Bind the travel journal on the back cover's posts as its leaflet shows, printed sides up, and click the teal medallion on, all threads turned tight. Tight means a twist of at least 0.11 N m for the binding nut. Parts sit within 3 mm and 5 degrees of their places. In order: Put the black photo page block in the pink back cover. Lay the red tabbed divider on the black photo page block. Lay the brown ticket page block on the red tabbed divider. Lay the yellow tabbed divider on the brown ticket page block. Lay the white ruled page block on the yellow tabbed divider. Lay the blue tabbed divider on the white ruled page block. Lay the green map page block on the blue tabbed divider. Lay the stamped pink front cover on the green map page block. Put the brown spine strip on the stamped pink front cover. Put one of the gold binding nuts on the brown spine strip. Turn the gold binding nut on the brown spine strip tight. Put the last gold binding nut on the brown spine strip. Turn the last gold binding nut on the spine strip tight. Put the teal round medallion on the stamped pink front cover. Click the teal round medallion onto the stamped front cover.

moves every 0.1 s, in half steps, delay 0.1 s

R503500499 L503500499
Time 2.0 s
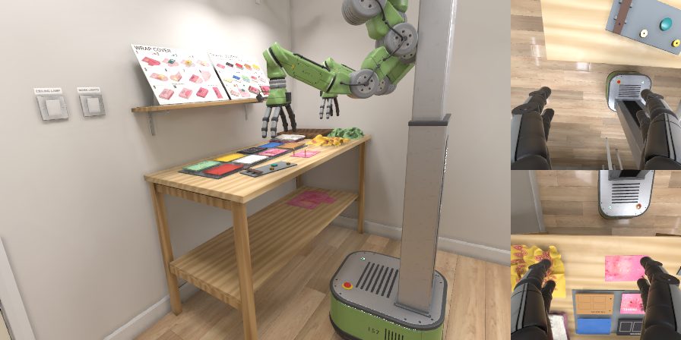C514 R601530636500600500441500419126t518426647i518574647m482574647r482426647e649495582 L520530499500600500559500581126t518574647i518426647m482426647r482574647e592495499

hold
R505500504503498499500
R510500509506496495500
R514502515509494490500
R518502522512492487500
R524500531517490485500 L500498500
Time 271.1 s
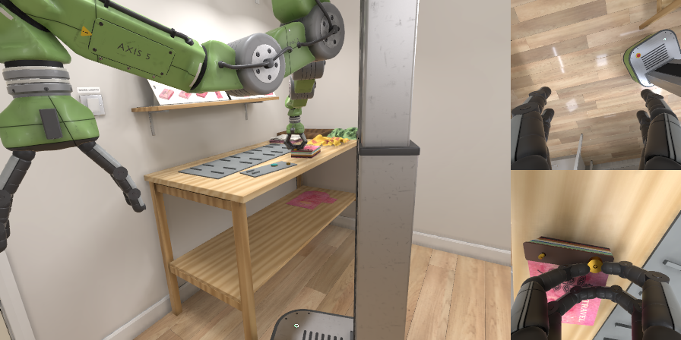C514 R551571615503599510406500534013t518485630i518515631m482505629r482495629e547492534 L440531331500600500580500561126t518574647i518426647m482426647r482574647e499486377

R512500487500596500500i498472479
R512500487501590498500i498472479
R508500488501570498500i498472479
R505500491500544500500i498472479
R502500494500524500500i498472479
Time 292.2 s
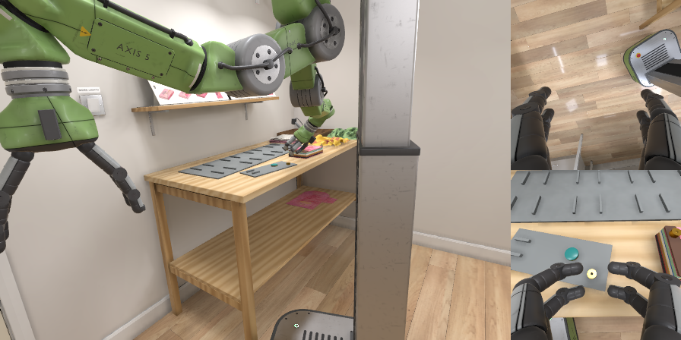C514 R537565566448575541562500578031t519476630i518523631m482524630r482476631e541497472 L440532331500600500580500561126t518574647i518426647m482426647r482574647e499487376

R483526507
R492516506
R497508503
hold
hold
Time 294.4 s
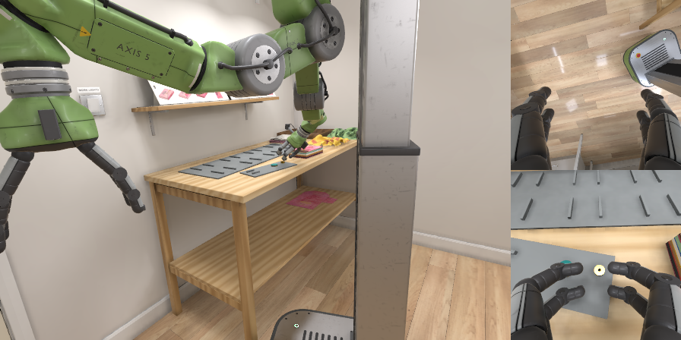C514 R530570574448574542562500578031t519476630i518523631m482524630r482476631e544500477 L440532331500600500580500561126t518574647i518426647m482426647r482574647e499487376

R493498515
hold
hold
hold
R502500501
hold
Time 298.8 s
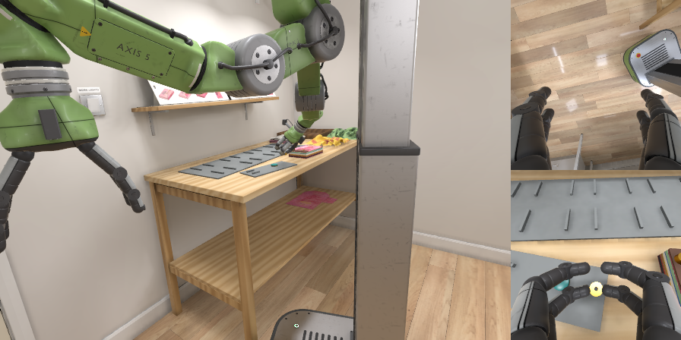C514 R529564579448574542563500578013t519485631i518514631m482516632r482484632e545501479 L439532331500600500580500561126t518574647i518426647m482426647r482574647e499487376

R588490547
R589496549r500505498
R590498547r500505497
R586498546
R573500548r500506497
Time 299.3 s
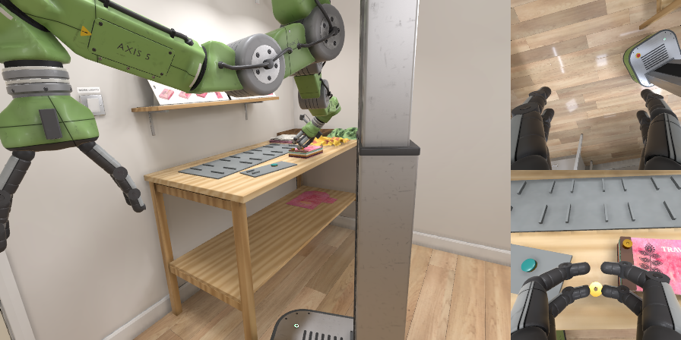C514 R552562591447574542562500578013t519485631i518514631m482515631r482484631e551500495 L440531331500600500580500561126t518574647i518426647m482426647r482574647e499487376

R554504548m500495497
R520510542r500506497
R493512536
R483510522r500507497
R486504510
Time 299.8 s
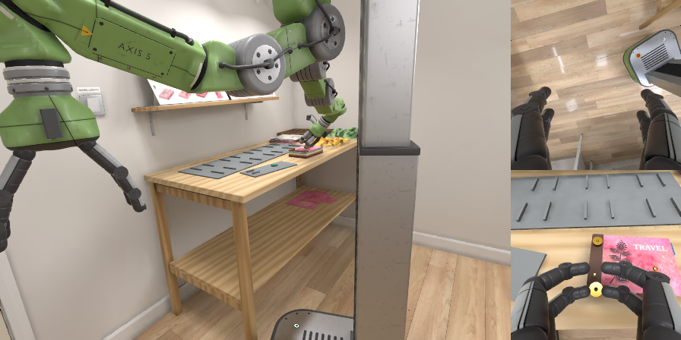C514 R560564602447574541562500578013t519485631i518514631m482515631r482484631e559499509 L440531331500600500580500561126t518574647i518426647m482426647r482574647e499487376

Rm500494497
Rr500507497
hold
hold
Rr500507497
Rm500493497
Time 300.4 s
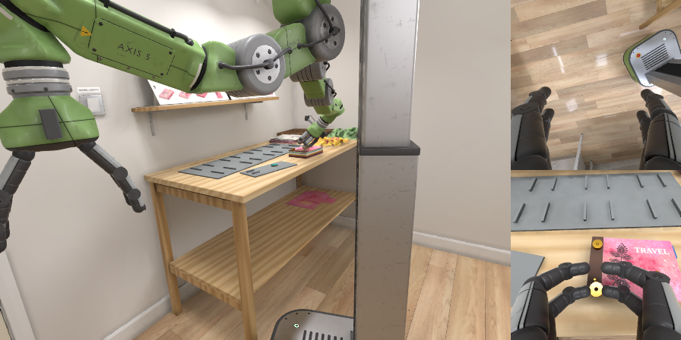C514 R558564603448574542562500578013t519485631i518514631m482515631r482485631e559499510 L440531331500600500580500561126t518574647i518426647m482426647r482574647e499487376

Rr500508497
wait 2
Rr500508496
Rm500492497
hold
R501498498
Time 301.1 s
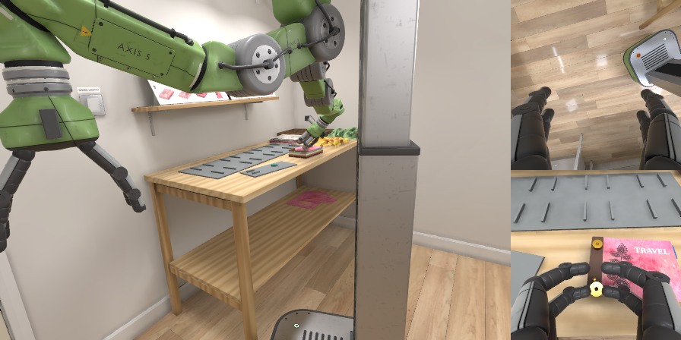C514 R558564603448574542562500578013t519485631i518514631m482516631r482485631e559499510 L440531331500600500580500561126t518574647i518426647m482426647r482574647e499487376

hold
Rm500491496
hold
R500498500
R496500501
R492500504
R490500505r500509495
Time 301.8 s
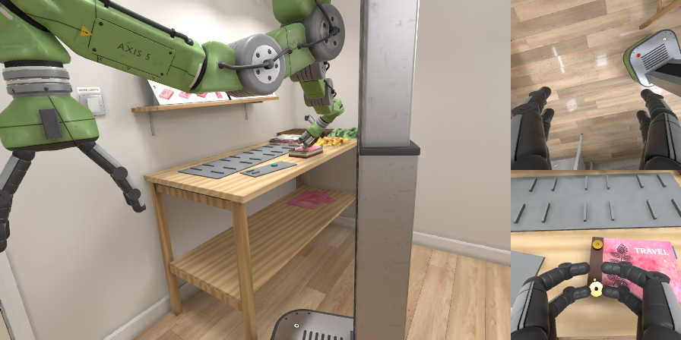C514 R558564603448574542562500578013t519485631i518514631m482515631r482485631e558499509 L440531331500600500580500561126t518574647i518426647m482426647r482574647e499487376

R487500507
R490500505m500490495
R492500504
hold
hold
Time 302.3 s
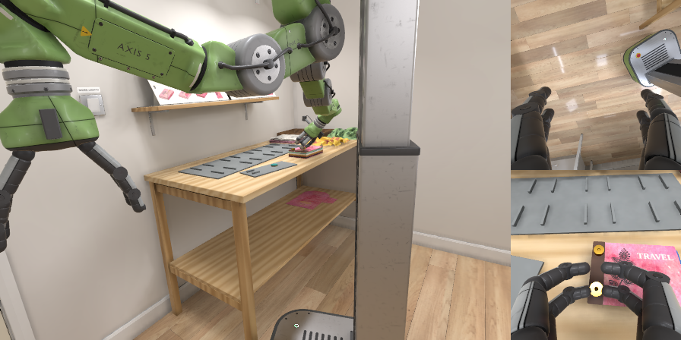C514 R555565605448574542563500578013t519485631i518514631m482515631r482485631e558499510 L440531331500600500580500561126t518574647i518426647m482426647r482574647e499487376

R500502500
R500504500
R501506498
R501508498m500489495
R501506498
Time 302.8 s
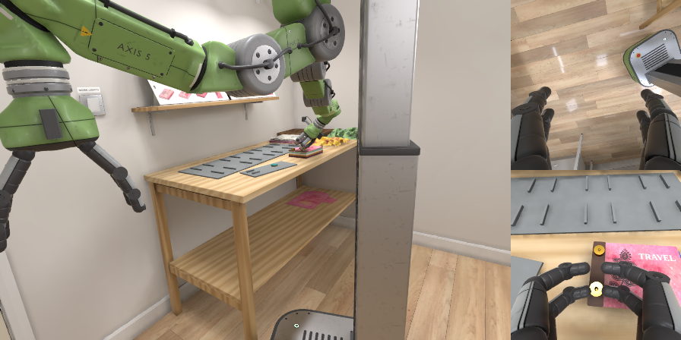C514 R555566605448574542562500578013t519485631i518514631m482515631r482485631e558499510 L440531331500600500580500561126t518574647i518426647m482426647r482574647e499487376

Rm500489494
R501500498
Rr500510494
Rt500497500i500503500m500492494r500507495
Rt500494500i500506500m500496495r500503495
Rm500497495r500502495
Rm500497496r500501496
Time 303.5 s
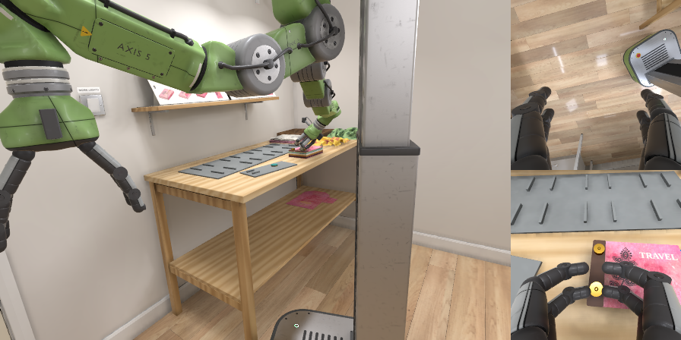C514 R555567605448574542562500578018t519483631i518517631m482516630r482485630e558500511 L440531331500600500580500561126t518574647i518426647m482426647r482574647e499487376

Rm500498497r500500498
R501498498m500499498r500499500
Rm500500499r500499501
Rm500501500r500498502
Rm500501501r500497503
Rm500502502r500497503
Rm500502502r500497502
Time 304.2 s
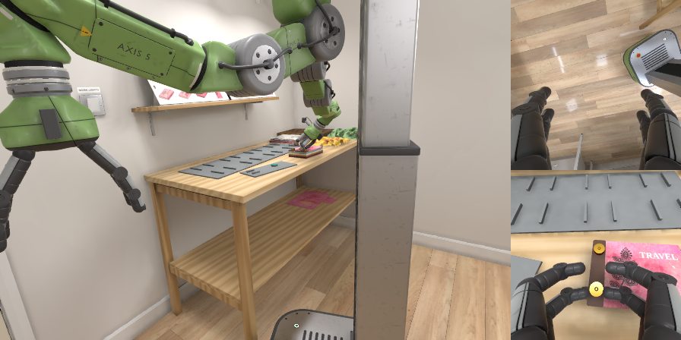C514 R555567605448574542562500578025t519479631i518520631m482517627r482482629e558500511 L440531331500600500580500561126t518574647i518426647m482426647r482574647e499487376

Rm500503502
hold
Rm500502501
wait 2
R501496498
R501494498
R502490501
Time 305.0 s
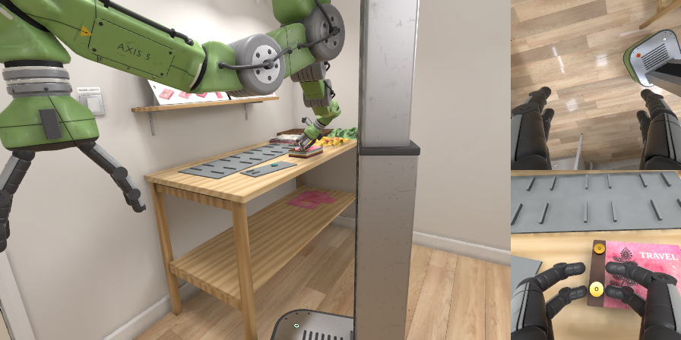C514 R555566605448574542562500578025t519479631i518520631m482520630r482480631e558500510 L440531331500600500580500561126t518574647i518426647m482426647r482574647e499487376

R502486501500498500500
R500486500497482497500
R501490498496464492500
R501496496493442487500
R502502494493424483500
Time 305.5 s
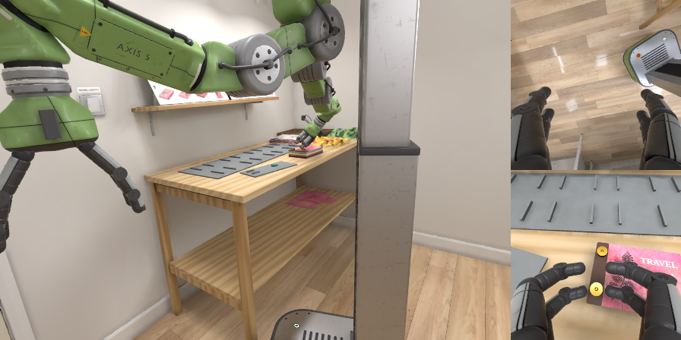C514 R555564604445576534552499586025t519479631i518520631m482520630r482480631e560497515 L440532331500600500580500561126t518574647i518426647m482426647r482574647e499487376

R506502494495410477500
R507502492498402474500
R506500494501398475500
R508498496508396475500
R507498498514396477500
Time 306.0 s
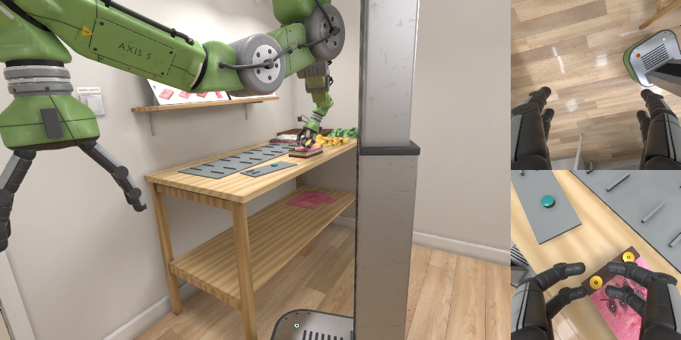C514 R556565601454588487471499596025t519479631i518520631m482520630r482480631e563486540 L440531331500600500580500561126t518574647i518426647m482426647r482574647e499487376

R506500500517396480500
R505500504520396483500
R504500508523398486500
R500502506525398493500
R498504506526396498500
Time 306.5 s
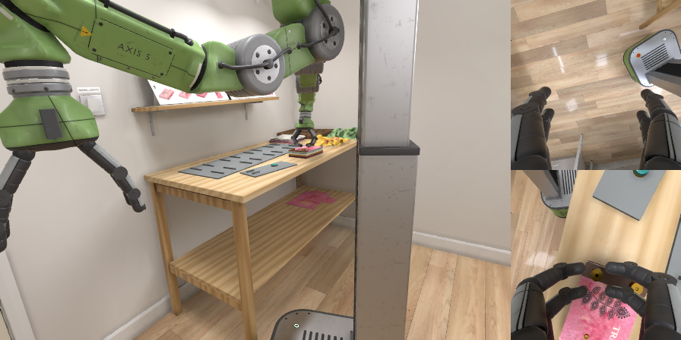C514 R559566602491596475405499530025t519479631i518520631m482520630r482480631e554487543 L440531331500600500580500561126t518574647i518426647m482426647r482574647e499487376

R494504505527396502500
R491502503525396506500
R489500501522396511500
R488500498518398516500
R488500492515398519500
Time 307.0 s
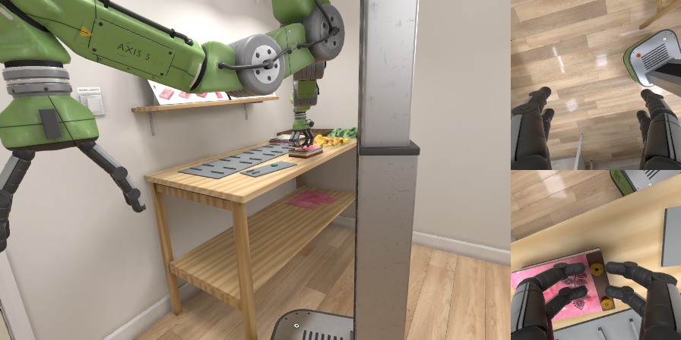C514 R557567604502600497421499438025t519479631i518520631m482520630r482480631e549500530 L439531331500600500580500561126t518574647i518426647m482426647r482574647e499487377

R489498488511398518500
R493498487507404513500
R498500487503414505500
R501502490499434502500
R500506492498452499500
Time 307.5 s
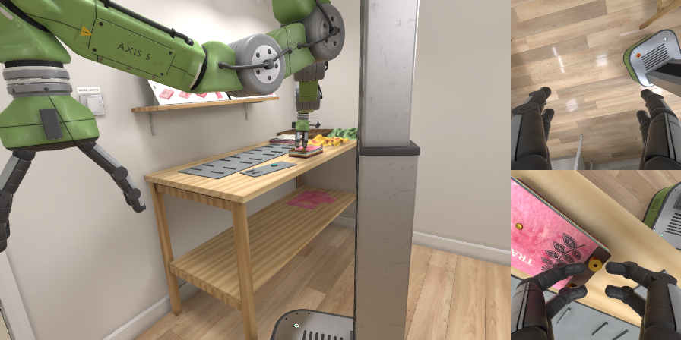C514 R554567602489599500499500400025t519479631i518520631m482520630r482480631e551503525 L440531331500600500580500561126t518574647i518426647m482426647r482574647e499487376

R501508496500474500500
R501510498
R501508496
R501504498
R501502498
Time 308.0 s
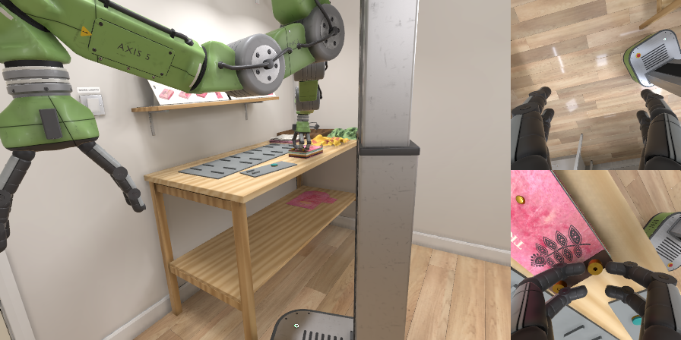C514 R554569601489599497522500402025t519479631i518520631m482520630r482480631e551503526 L440531331500600500580500561126t518574647i518426647m482426647r482574647e499487376

hold
hold
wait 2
R499502497
R497502497
R497502497
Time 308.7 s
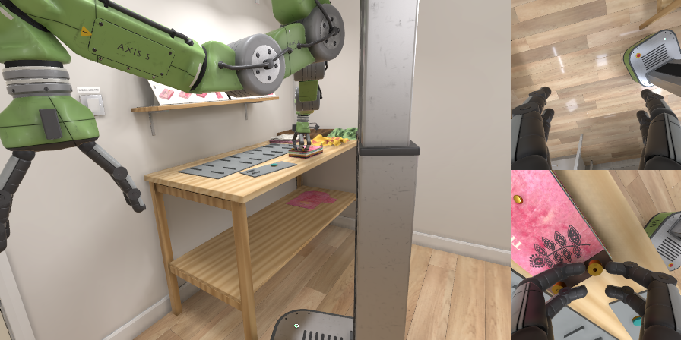C514 R554570601490599497521500402025t519479631i518520631m482520630r482480631e551503526 L440531331500600500580500561126t518574647i518426647m482426647r482574647e499487376

hold
hold
hold
Rt500505500i500495500m500495500r500505500
R500498500
Rt500505500i500495500r500505500
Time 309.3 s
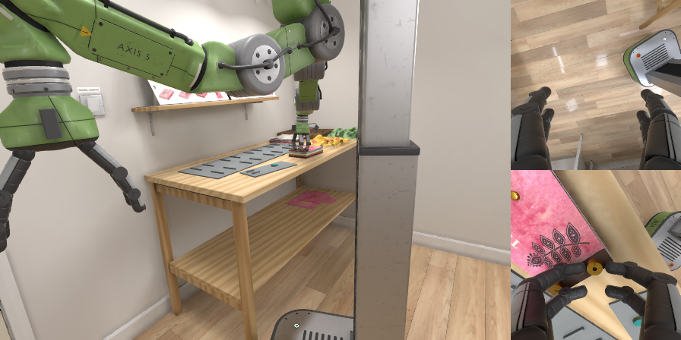C514 R554571601490599497521500402023t519480631i518520631m482519630r482480631e551504526 L440531331500600500580500561126t518574647i518426647m482426647r482574647e499487376

Rt500498500i500495500m500495500r500505500
Ri500500499r500505500
Rm500495501r500505500
Rm500495501r500505500
Rm500495500r500505500
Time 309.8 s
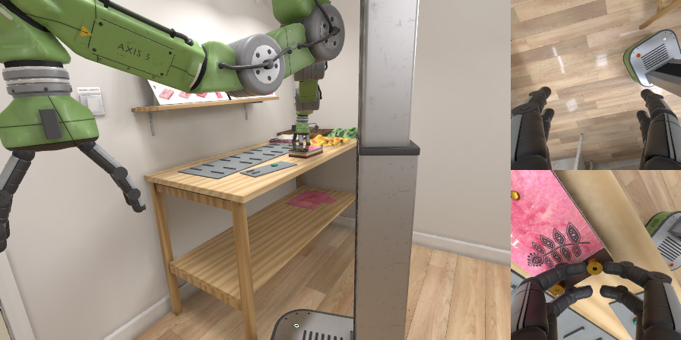C514 R553570601490599497521500402019t519481631i518516631m482512631r482488631e551503526 L440531331500600500580500561126t518574647i518426647m482426647r482574647e499487376

Rm500494499r500505500
Rt500502500m500499499r500501500
Rt500507497i500492496m500493495r500506495
Rt500512494i500485492m500487490r500513490
Rt500514492i500481489m500482487r500518487
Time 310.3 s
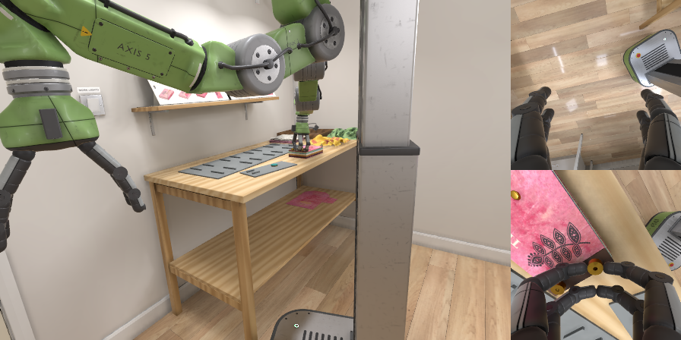C514 R553570601490599497521500402017t519483630i518516630m482507630r482493630e551503526 L440531331500600500580500561126t518574647i518426647m482426647r482574647e499487376

Rt500512493m500484489r500517489
Rt500513493i500480489m500483489r500517489
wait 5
R502498501500516500500
R501498504500542500500
R501498509500572500500
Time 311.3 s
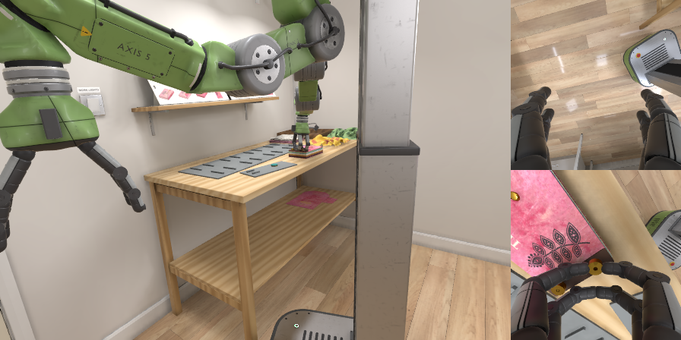C514 R553571601489599498517500401013t519485630i518514630m482505629r482495629e551503526 L440531331500600500580500561126t518574647i518426647m482426647r482574647e499487376

R505498512500598500500
R508498513500612500500
R511498512500616500500
R513498511500616500500
R514498509500618500500
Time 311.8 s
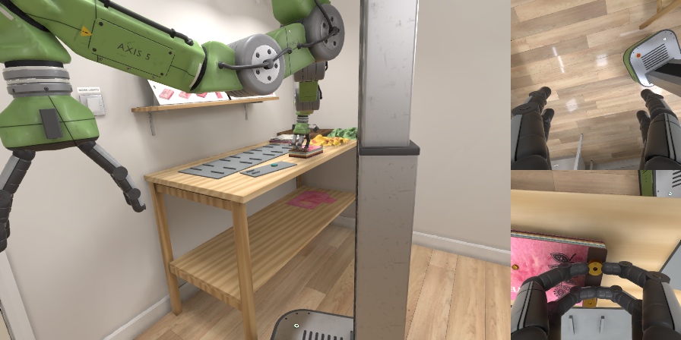C514 R555571605492599507435499424013t519485630i518514630m482505629r482495629e551503525 L440531331500600500580500561126t518574647i518426647m482426647r482574647e499487376

R516498503500618500500
R517498499500616500500
R516498497500616500500
R517498493500618500500
R516496490500618500500
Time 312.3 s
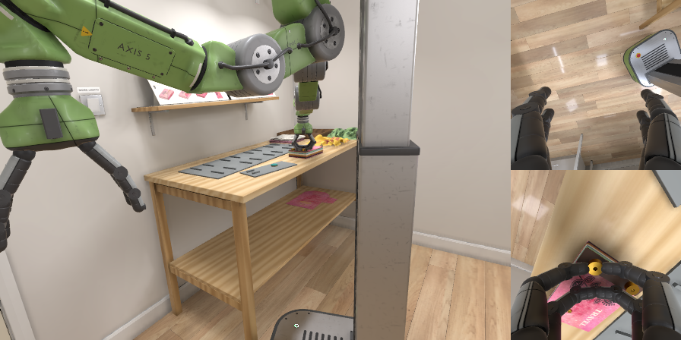C514 R559571607502599510403500522013t519485630i518514630m482505629r482495629e550502524 L440531331500600500580500561126t518574647i518426647m482426647r482574647e499487377

R512498487500616500500
R509498486500616500500
R507498483500618500500
R505498483500618500500
R502498482500616500500
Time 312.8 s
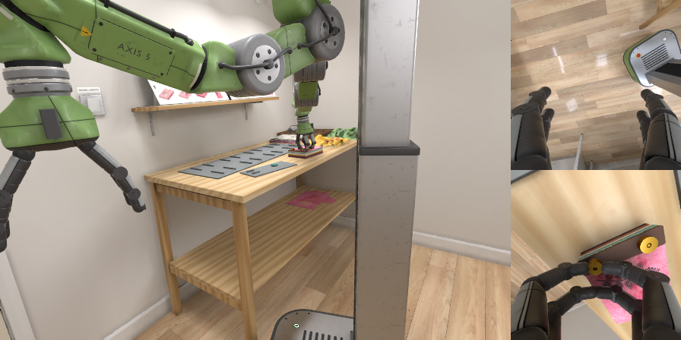C514 R563571603510599503475500597013t519485630i518514630m482505629r482495629e549499525 L440531331500600500580500561126t518574647i518426647m482426647r482574647e499487376

R497498482500616500500
R495498484500616500500
R492498487500618500500
R489498488500618500500
R486498491499618502500
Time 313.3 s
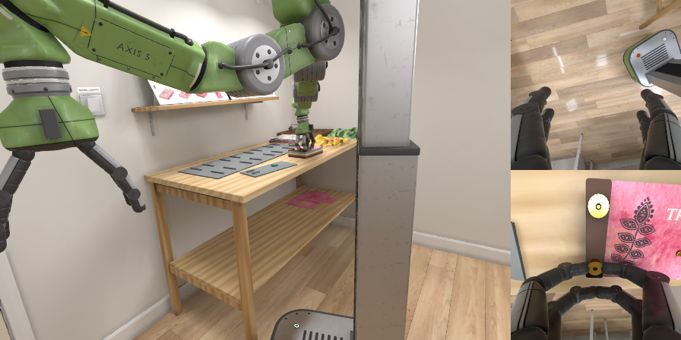C514 R561571598508599493573499568013t519485630i518514630m482505629r482495629e549495528 L440532331500600500580500561126t518574647i518426647m482426647r482574647e499487376

R485498495499618502500
R485498500500618500500
R485498502500616500500
R486498504500606500500
R490498505500588500500
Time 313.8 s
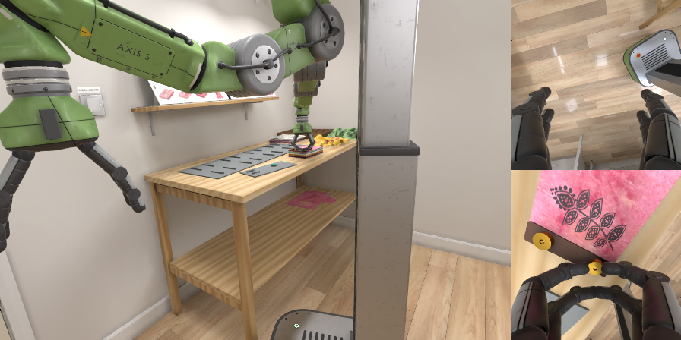C514 R556571598497599490594500467013t519485630i518514630m482505629r482495629e550490530 L440532331500600500580500561126t518574647i518426647m482426647r482574647e499487376

R494498505500560500500
R499498502500528500500
hold
hold
Rt500510495i500485492m500487492r500514492
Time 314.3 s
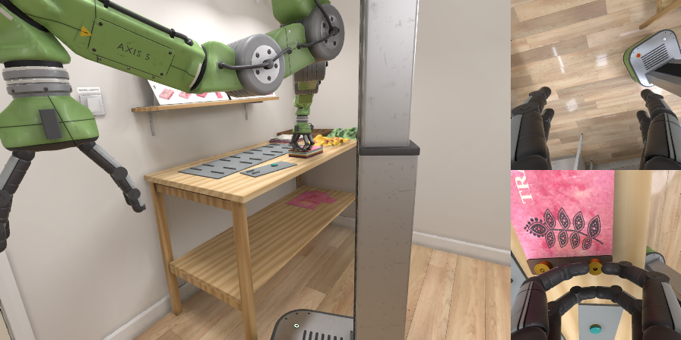C514 R555571599493599492569499428013t519485630i518514630m482505629r482495629e551488530 L439532331500600500580500561126t518574647i518426647m482426647r482574647e499487376

Rt500503499i500494498m500495498r500505498
Rt500499500i500500501m500501500r500499500
R501498498i500501500
Rt500499499i500501499m500502499r500498499
Rt500498499i500502499m500502499r500498499
Rt500495499i500505499m500507500r500493500
Rt500493500i500508500m500512501r500489501
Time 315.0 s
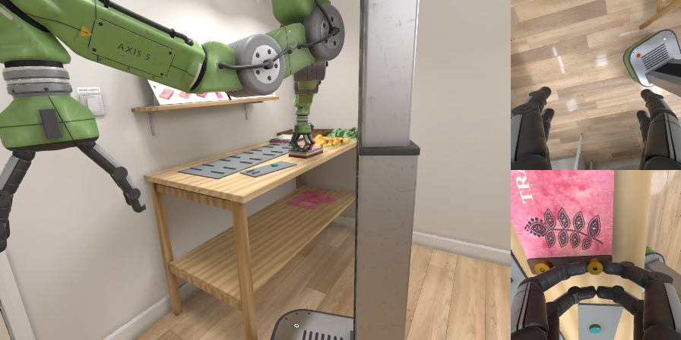C514 R555571599493599492569499428019t519482630i518517630m482508629r482492629e551488530 L440531331500600500580500561126t518574647i518426647m482426647r482574647e499487376

Rt500497500i500505500r500490501
Rt500501501i500501501r500493501
Ri500498501m500503501
hold
hold
Ri500499500
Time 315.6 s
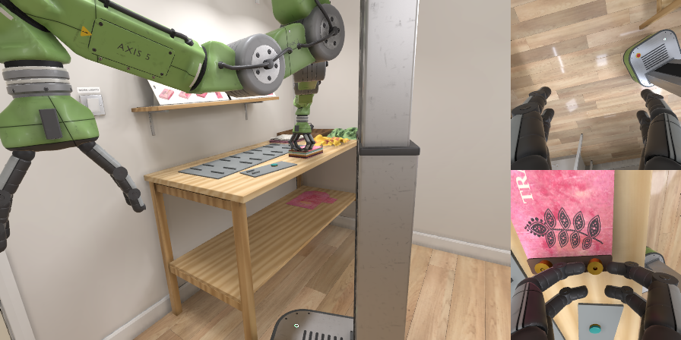C514 R555570599493599492569499428025t519479631i518521631m482520630r482480630e551488530 L440531331500600500580500561126t518574647i518426647m482426647r482574647e499487376

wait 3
R501498498i500499499
R503496499500496500500
R506496495500470500500
R509496492502442501500
R513496492499412502500i500501500
R515498492500392500500
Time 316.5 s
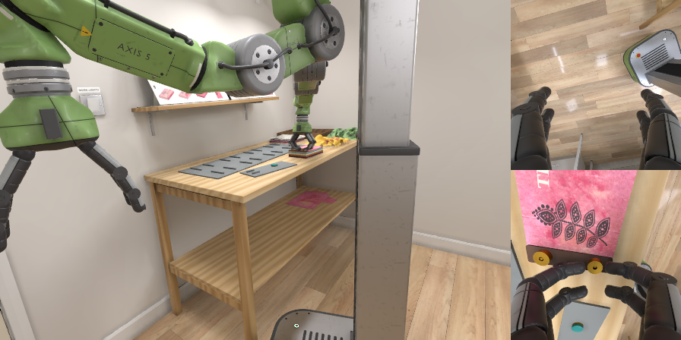C514 R556570598495599491588500452024t519479631i518520630m482520630r482480630e551488529 L440531331500600500580500561126t518574647i518426647m482426647r482574647e499487376

R518498497500384500500
R519500500500384500500
R517498505500382500500
R515500507500382500500
R514500509500382500500
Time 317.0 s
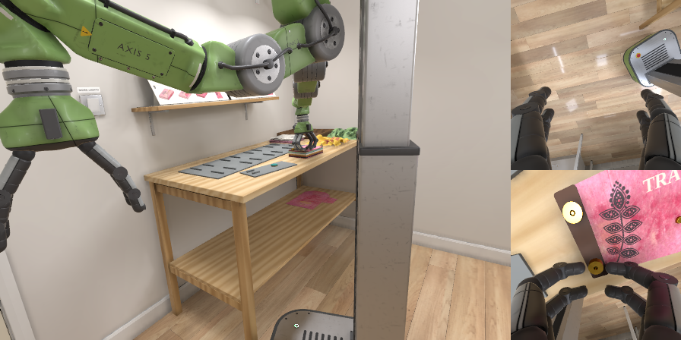C514 R561570598506599491584500555025t519479631i518521630m482520630r482480630e550491529 L440531331500600500580500561126t518574647i518426647m482426647r482574647e499487376

R511498512500384500500
R508498515502384501500
R503498516502382501500
R502498515500382500500
R498498514500382500500
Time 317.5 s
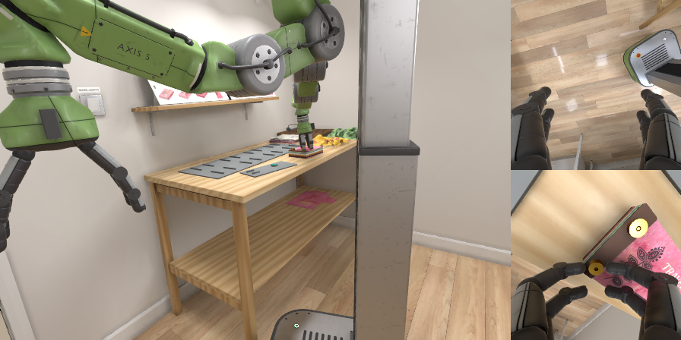C514 R563570603510599501490500600025t519479631i518521630m482520630r482480630e549496526 L440531331500600500580500561126t518574647i518426647m482426647r482574647e499487376

R493500515500382500500
R490500512500382500500
R489498509502382501500
R486498506502382501500
R482498503500382500500
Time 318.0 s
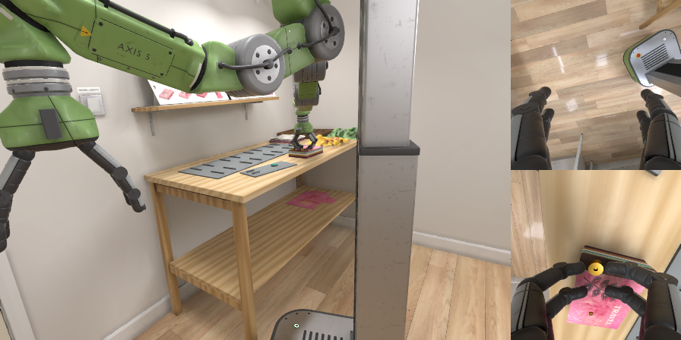C514 R560570606504599510407500537025t519479631i518521630m482520630r482480630e550499524 L440531331500600500580500561126t518574647i518426647m482426647r482574647e499487376

R484498499500382500500
R485500495500384500500
R485498493502384501500
R487498488500382500500
R490498484500382500500
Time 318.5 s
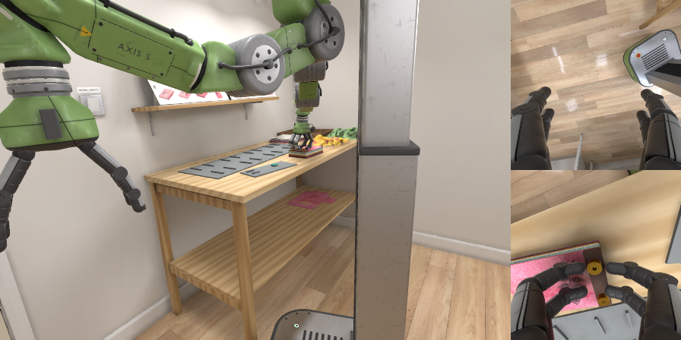C514 R555570606493599508424500435025t519479631i518521630m482520630r482480630e550500524 L440531331500600500580500561126t518574647i518426647m482426647r482574647e499487376

R493500483500382500500
R497498482500386500500
R498500485499402502500
R502502488499426502500
R502502492500458500500
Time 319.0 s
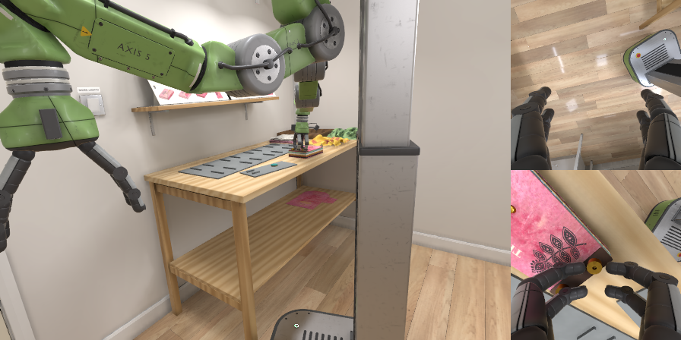C514 R553570601489599498514500401025t519479631i518521630m482520630r482480630e551500526 L440531331500600500580500561126t518574647i518426647m482426647r482574647e499487376

hold
R501498498500498500500
hold
Re499512496
hold
